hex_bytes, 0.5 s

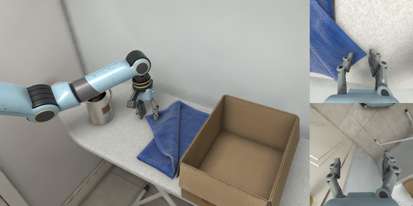R 46 643 34, 0 100 0, -22 0 98, 104. L -82 679 719, 5 100 -2, -91 6 42, 44. Camera 1568, -6 65 76, 100 9 0

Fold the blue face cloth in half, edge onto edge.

80080080080080080000080275C8047F68127FFDBA
